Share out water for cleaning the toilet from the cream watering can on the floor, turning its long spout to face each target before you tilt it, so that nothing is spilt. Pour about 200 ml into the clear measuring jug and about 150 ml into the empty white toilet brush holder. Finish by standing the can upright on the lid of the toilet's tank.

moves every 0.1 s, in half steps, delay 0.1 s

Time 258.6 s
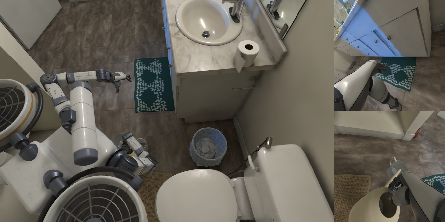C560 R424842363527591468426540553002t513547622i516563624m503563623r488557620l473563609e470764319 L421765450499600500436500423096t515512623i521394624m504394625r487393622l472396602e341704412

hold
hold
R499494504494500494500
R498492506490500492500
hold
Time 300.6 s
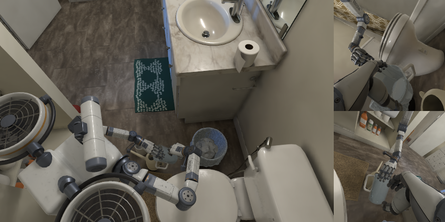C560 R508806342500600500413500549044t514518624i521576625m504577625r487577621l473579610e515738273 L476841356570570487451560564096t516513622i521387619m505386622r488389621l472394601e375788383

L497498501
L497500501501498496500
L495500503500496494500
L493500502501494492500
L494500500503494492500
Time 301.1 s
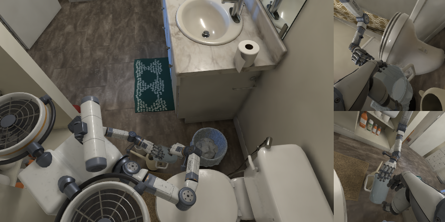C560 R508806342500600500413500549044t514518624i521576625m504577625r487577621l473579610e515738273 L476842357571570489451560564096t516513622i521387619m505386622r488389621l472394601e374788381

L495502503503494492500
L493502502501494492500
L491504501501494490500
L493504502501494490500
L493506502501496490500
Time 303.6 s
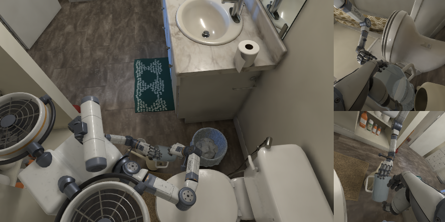C560 R508806342500600500413500549044t514518624i521576625m504577625r487577621l473579610e515738273 L472846358581559497455565561096t516513622i522387619m505386622r488389621l472394601e373791371

hold
hold
L500496500499500496500
hold
L498498499500500494500
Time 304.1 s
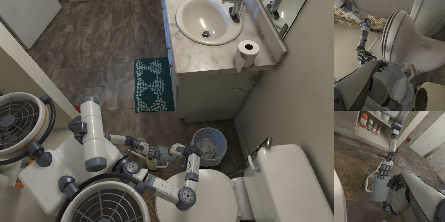C560 R508806342500600500413500549044t514518624i521576625m504577625r487577621l473579610e515738273 L472845358581559497455565561096t516513622i522387619m505386622r488389621l472394601e373791370

L496500499501500492500
L496500501501500492500
L497498501501500492500
L497498501501500492500
L496498499501500492500
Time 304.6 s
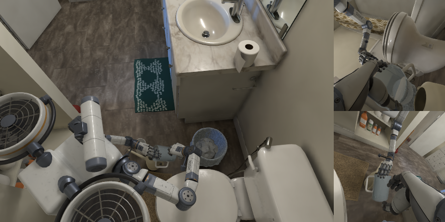C560 R508806342500600500413500549044t514518624i521576625m504577625r487577621l473579610e515738273 L472846358584554497458567561096t516513622i522387619m505386622r488389621l472394601e374791369

L496500499500500494500
L498498499500500494500t494466502i498517505m500520503r501511503
L497498501502500494500
L497498501502500494500
hold
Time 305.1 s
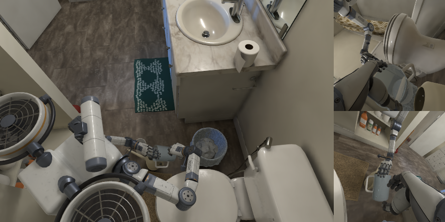C560 R508806342500600500413500549044t514518624i521576625m504577625r487577621l473579610e515738273 L471846358586551498461569561096t516513622i522387619m505386622r488389621l472394601e375792368

hold
hold
hold
hold
hold
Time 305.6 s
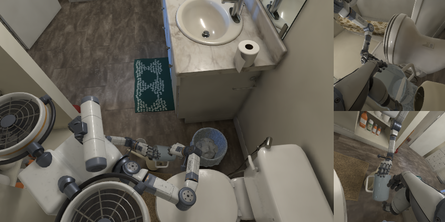C560 R508806342500600500413500549044t514518624i521576625m504577625r487577621l473579610e515738273 L471846358587550498462569562096t516513622i521387619m505386622r488389621l472394601e375792368

hold
hold
L500498500500500500500
L503498499499500504500
L504496499500500506500
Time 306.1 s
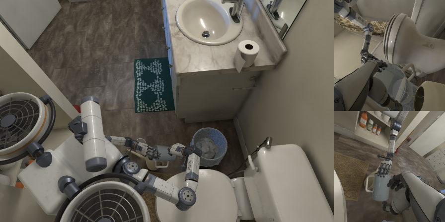C560 R508806342500600500413500549044t514518624i521576625m504577625r487577621l473579610e515738273 L471846358586551498461569561096t516513622i521387619m505386622r488389621l472394601e375792368

L504496501500500506500
L504496501500500506500
L503496499499500504500
L502496501499500502500
hold
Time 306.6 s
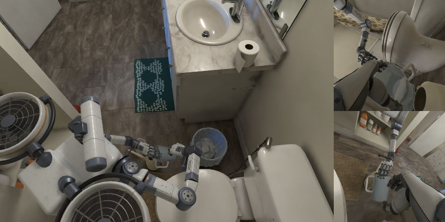C560 R508806342500600500413500549044t514518624i521576625m504577625r487577621l473579610e515738273 L472846358582557497456566561096t516513622i521387619m504386622r488389621l472394601e373791370

hold
hold
hold
hold
hold
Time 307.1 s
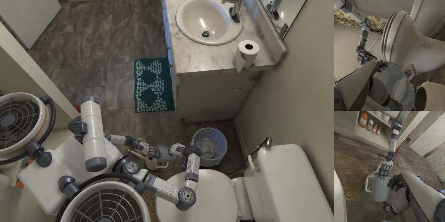C560 R508806342500600500413500549044t514518624i521576625m504577625r487577621l473579610e515738273 L472846358581558497455566561096t516513622i521387619m505386622r488389621l472394601e373791370

hold
hold
hold
hold
hold
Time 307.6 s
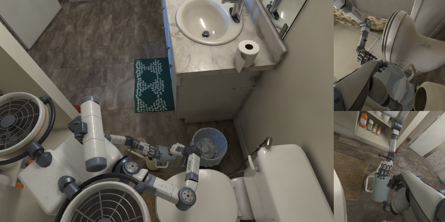C560 R508806342500600500413500549044t514518624i521576625m504577625r487577621l473579610e515738273 L472846358581558497455566561096t516513622i521387619m505386622r488389621l472394601e373791370

hold
hold
hold
hold
L500498500499500496500
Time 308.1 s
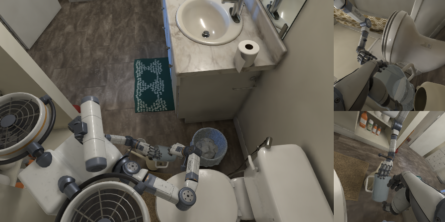C560 R508806342500600500413500549044t514518624i521576625m504577625r487577621l473579610e515738273 L472846358581558497455566561096t516513622i521387619m505386622r488389621l472394601e373791370

L498498499500500494500
L498498499501500492500t493466502i500518505r503511502
L498498499501500492500
L497498501501500492500
L496498501501500490500
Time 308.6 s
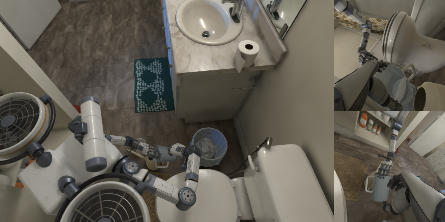C560 R508806342500600500413500549044t514518624i521576625m504577625r487577621l473579610e515738273 L472846358583555497458567561096t516513622i522387619m505386622r488389620l472394601e374791369

L496498499501500490500r502513503
hold
L498498499500500494500
L498500499500500494500
L497498501500500494500
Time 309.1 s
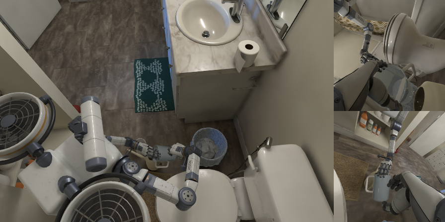C560 R508806342500600500413500549044t514518624i521576625m504577625r487577621l473579610e515738273 L471846358586550498462569561096t516513622i522388619m505386622r488389620l472394601e375792368

hold
L500498500501500496500
L500498500501500496500
hold
L498498499499500496500
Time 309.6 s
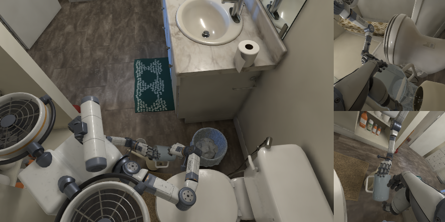C560 R508806342500600500413500549044t514518624i521576625m504577625r487577621l473579610e515738273 L471846358588548498463570562096t516513622i522388619m505386622r488390620l472394601e376792368

hold
hold
hold
hold
L500496500501500496500
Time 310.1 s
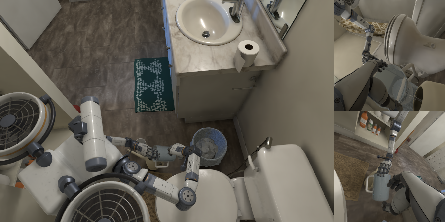C560 R508806342500600500413500549044t514518624i521576625m504577625r487577621l473579610e515738273 L471846358588547498464570561096t516513622i522388619m505386622r488389620l472394601e376792367

hold
Lt494466502i498517505
hold
hold
hold
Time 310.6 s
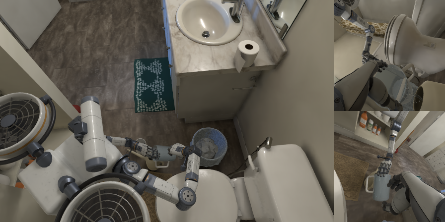C560 R508806342500600500413500549044t514518624i521576625m504577625r487577621l473579610e515738273 L471846358588547498464570562096t516513622i522387619m505386622r488390620l472394601e376792367

hold
hold
L498498499499500496500
hold
hold
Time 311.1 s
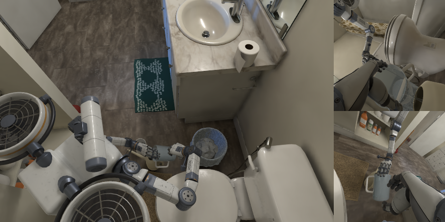C560 R508806342500600500413500549044t514518624i521576625m504577625r487577621l473579610e515738273 L471846358589546498465571561096t516513622i522387619m505386622r488390620l472394601e377792367

hold
hold
hold
L500498500501500496500
hold
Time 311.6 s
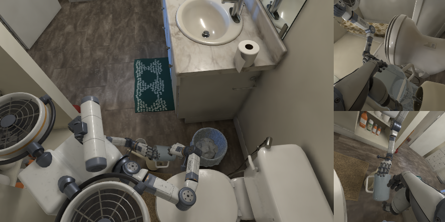C560 R508806342500600500413500549044t514518624i521576625m504577625r487577621l473579610e515738273 L471846358589546498465571561096t516513622i522387619m505386622r488390620l472394601e377792367

hold
hold
hold
hold
L497498501
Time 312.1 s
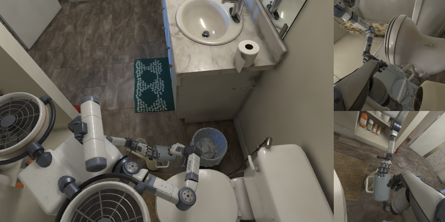C560 R508806342500600500413500549044t514518624i521576625m504577625r487577621l473579610e515738273 L471846358589545498465571562096t516513622i522387619m505386622r488390620l472394601e377792367

hold
hold
L500498500499500496500
hold
hold
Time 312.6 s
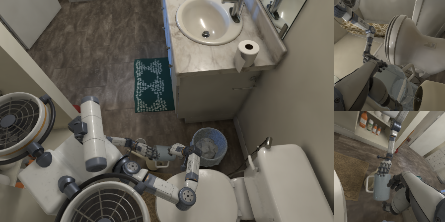C560 R508806342500600500413500549044t514518624i521576625m504577625r487577621l473579610e515738273 L471846358589545498466571561096t516513622i522387619m505386622r488390620l472394601e377792367

hold
hold
hold
hold
L498498499
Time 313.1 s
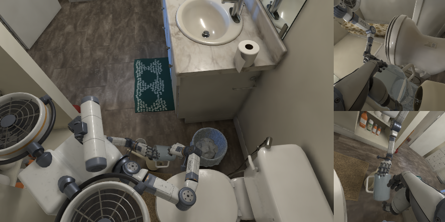C560 R508806342500600500413500549044t514518624i521576625m504577625r487577621l473579610e515738273 L471846358590544498466571561096t516513622i522387619m505386622r488390620l472394601e378792367

L498498499501500496500
hold
hold
L500496500
hold
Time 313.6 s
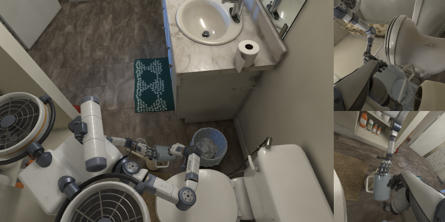C560 R508806342500600500413500549044t514518624i521576625m504577625r487577621l473579610e515738273 L471846358590544498467571562096t516513622i522387619m505386622r488390620l472394601e378792367

hold
hold
hold
L498498499499500496500
hold
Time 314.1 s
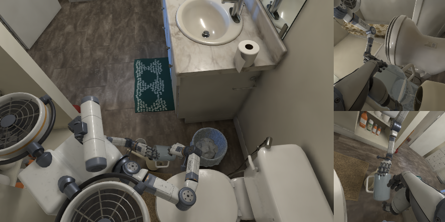C560 R508806342500600500413500549044t514518624i521576625m504577625r487577621l473579610e515738273 L471846358590544498467571562096t516513622i522387619m505386622r488390620l472394601e378792367

hold
hold
hold
hold
L500498500t495466502i499518505r501513503
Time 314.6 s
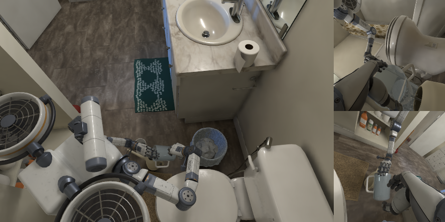C560 R508806342500600500413500549044t514518624i521576625m504577625r487577621l473579610e515738273 L470846358590543498467572562096t516513622i522387619m505386622r488390620l472394601e378792367

hold
L500498500501502496500
hold
hold
L498498499
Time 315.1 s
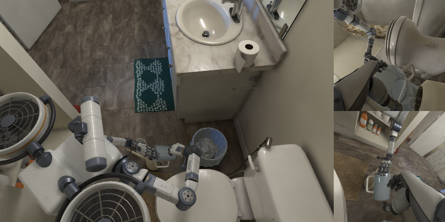C560 R508806342500600500413500549044t514518624i521576625m504577625r487577621l473579610e515738273 L471846358591542497468572562096t516513622i522387619m504386622r488390620l472394601e379792367

hold
hold
hold
hold
hold
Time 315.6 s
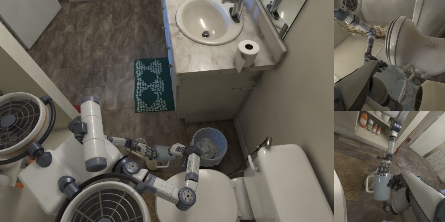C560 R508806342500600500413500549044t514518624i521576625m504577625r487577621l473579610e515738273 L470846358591542497468572562096t516513622i522387619m504386622r488390620l472394601e378792367

hold
hold
hold
hold
hold
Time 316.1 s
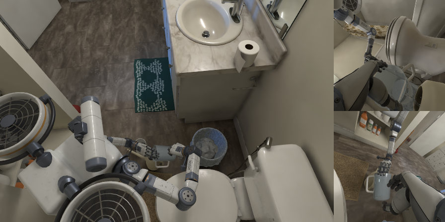C560 R508806342500600500413500549044t514518624i521576625m504577625r487577621l473579610e515738273 L470846358591542497468572562096t516513622i522387619m504386622r488390620l472394601e378792367

Lt493466502
hold
L500498500499500496500
hold
hold
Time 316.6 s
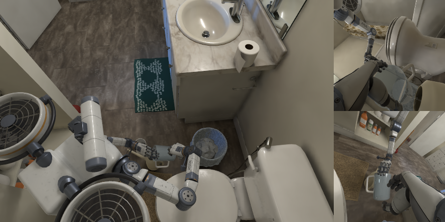C560 R508806342500600500413500549044t514518624i521576625m504577625r487577621l473579610e515738273 L470846358591542497469572562096t516513622i522387619m504386622r488390620l472394601e379792367

hold
hold
hold
L498498499
hold
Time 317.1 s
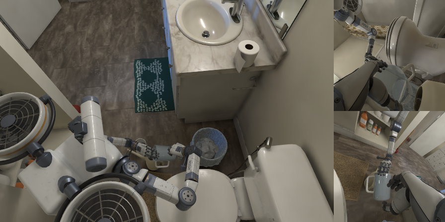C560 R508806342500600500413500549044t514518624i521576625m504577625r487577621l473579610e515738273 L471845358591541497469572562096t516513622i522388619m504386622r488390620l472394601e379792367

hold
hold
L500498500501500496500
hold
hold
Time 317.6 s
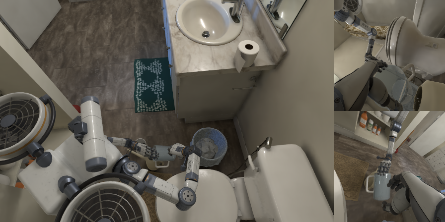C560 R508806342500600500413500549044t514518624i521576625m504577625r487577621l473579610e515738273 L470846358591541497470572562096t516513622i522387619m504386622r488390620l472394601e379792367

hold
hold
L498498499
hold
hold
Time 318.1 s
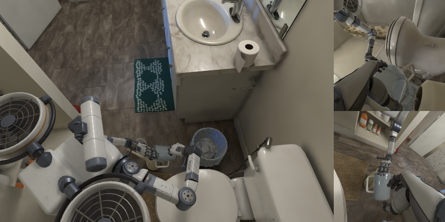C560 R508806342500600500413500549044t514518624i521576625m504577625r487577621l473579610e515738273 L470845358591540497470572562096t516513622i522388619m504386622r488390620l472394601e379792367

L502498501499500502500
L504498501498500506500
L504498501499500508500
L504498499499500508500
L504498499499500508500
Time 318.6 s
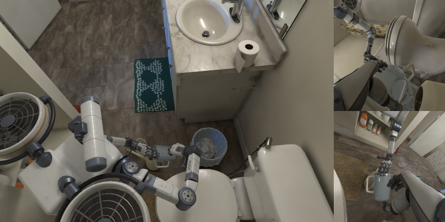C560 R508806342500600500413500549044t514518624i521576625m504577625r487577621l473579610e515738273 L471846358589545497466571562096t516513622i522388619m504386622r488390620l472394601e378792367

L504498501499500508500
L504496501499500508500
L502496501500500506500
L502498501501500504500
hold
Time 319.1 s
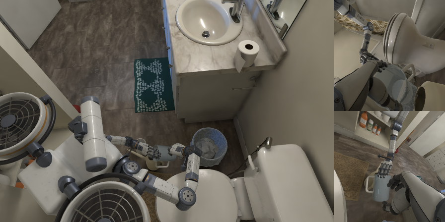C560 R508806342500600500413500549044t514518624i521576625m504577625r487577621l473579610e515738273 L472846358585552497460568561096t516513622i522388619m504386622r488390620l472394601e375792369

L503496499500500500500
L500498500
hold
hold
hold
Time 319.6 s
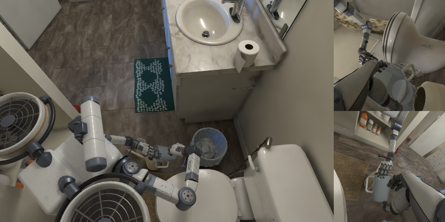C560 R508806342500600500413500549044t514518624i521576625m504577625r487577621l473579610e515738273 L472846358584555497458567561096t516513622i522388619m504386622r488390620l472394601e374791369

hold
hold
hold
hold
hold
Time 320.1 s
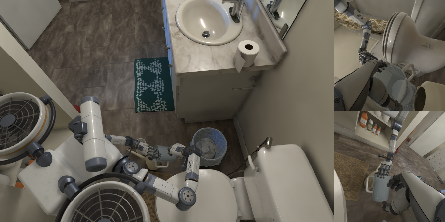C560 R508806342500600500413500549044t514518624i521576625m504577625r487577621l473579610e515738273 L472846358584554497458567561096t516513622i522388619m504386622r488390620l472394601e374791369

hold
hold
hold
L500494500500500500500
L502490501499500502500
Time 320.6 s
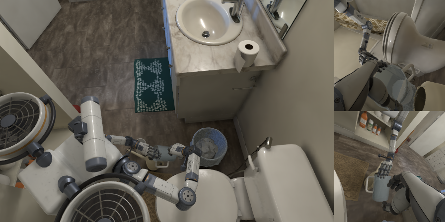C560 R508806342500600500413500549044t514518624i521576625m504577625r487577621l473579610e515738273 L472846358584554497458567561096t516513622i522388619m504386622r488390620l472394601e374791369

L502486501500500506500
L504480501499500510500
L504472499498502512500
L504466501499504515500
L503460503499510515500
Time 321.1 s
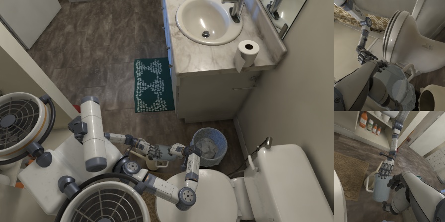C560 R508806342500600500413500549044t514518624i521576625m504577625r487577621l473579610e515738273 L473843358580560496454565561096t516513622i522388619m504386622r488390620l472394601e370790374

L503456505500516513500t493466502m502519503r502513503
L501458504501522511500
L501460504501524511500
L500462506501524509500
L497462508501522509500
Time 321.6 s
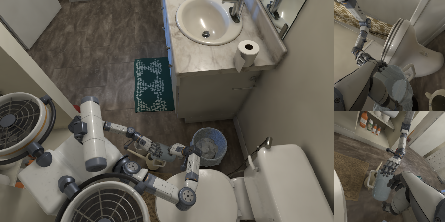C560 R508806342500600500413500549044t514518624i521576625m504577625r487577621l473579610e515738273 L473832358568572485455557568096t516513622i522388619m505386623r488390620l472394601e372782393

L492464512501522509500
L481468519501522509500
L463478534501520509500
L443490548502518507500
L435496554503514505500
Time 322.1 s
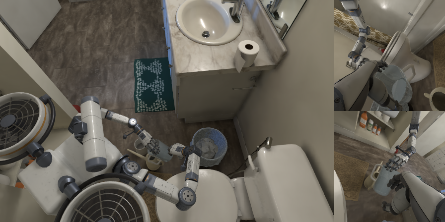C560 R508806342500600500413500549044t514518624i521576625m504577625r487577621l473579610e515738273 L469824362558578474463553577096t515513622i522388619m505386623r488390620l472394601e375771407

L435498556503512505500
L435500556503512505500
L435500556503512505500
L435500556503512505500
L433500555502512507500
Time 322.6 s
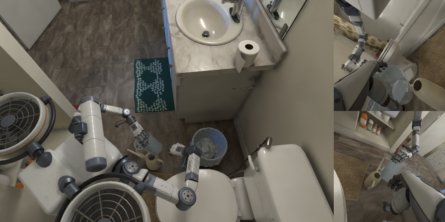C560 R508806342500600500413500549044t514518624i521576625m504577625r487577621l473579610e515738273 L449824378548582469471548583096t515513622i522388619m505386623r488390620l472394601e365763412

L431502553504512508500
L433504549506514508500t495466502m500520502
L428508543507514511500
R497500501 L427512534510514514500
R492504504 L426514530511514517500
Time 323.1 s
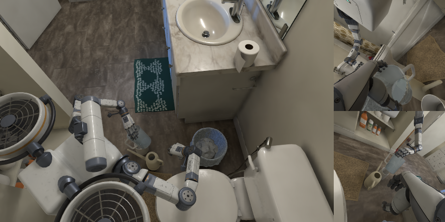C560 R508806342500600500413500549044t514518624i521576625m504577625r487577621l473579610e515738273 L430825391537587468478542588096t515513622i522388619m505386622r488390620l472394601e359756413

R483508507 L425516527511514517500
R468516512500498500500 L425516527511514517500
R457522521500496500500 L425516527513514517500
R442530527500496500500 L428516526513512517500
R431536529500496500500 L431520523513512517500
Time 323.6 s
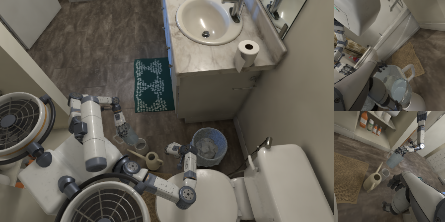C560 R503808344500600500412500548044t514518624i521576625m504577625r487577621l473579610e516740275 L411830398521594473484530594096t515513622i522388619m505386622r488389620l472394601e353751414

R426538530502494501500 L442530516513512517500
R428536531502494501500 L458544507514512515500
R426538532500494500500e502532545 L474560495516510516500
R426542530500494500500 L487572487516508516500
R432548526502494501500 L495578484516506516500
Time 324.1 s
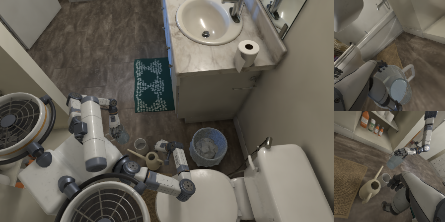C560 R482820354500600499410500544044t514518624i521576625m504577625r487577621l473579610e516749285 L394841403501599487492513599096t515513622i522388619m505386622r488389620l472394601e353752413

R432554519502496501500 L498580482514504513500
R436558514502496501500 L496572486511504510500
R444560510502496501500 L499564491506502506500t496466502i498518504r502514504
R451554509500496500500 L500554494
R459544507500496500500 L501542496
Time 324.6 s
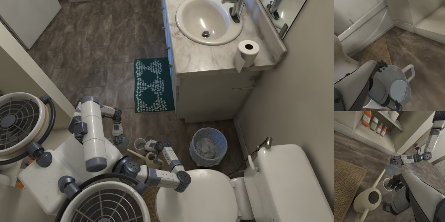C560 R464835359500600500408500539044t514518624i521576625m504577625r487577621l473579610e512761296 L392862399489599498495501600096t515513622i522388619m504386622r488389620l472394601e363763411

R472532503 L501528498i498517505r502512503
R482520502 L500518500
R491508501 L500508500
L502500501502502501500
R500500500
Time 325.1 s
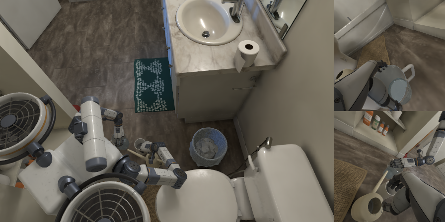C560 R457843360500600500407500538044t514518624i521576625m504577625r487577621l473579610e508766300 L392870398489599498495501600096t515513622i522387619m504386622r488389620l472394601e368769408

L500498500500500500500
hold
L500498500
R498508499 L502500501
R498520499 L502504501
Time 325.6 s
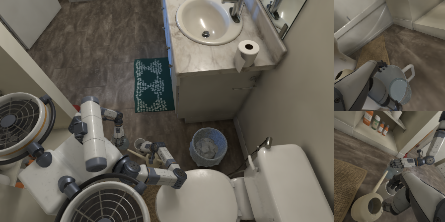C560 R457843360500600500407500538044t514518624i521576625m504577625r487577621l473579610e508766300 L392870398489599499495501600096t515513622i522387619m504386622r488389620l472394601e368769408

R496536499 L500510500501500503500
R496550501 L500512500
R494556500 L500514500501498503500
R496554499 L500516500499498504500
R496552499 L500516500
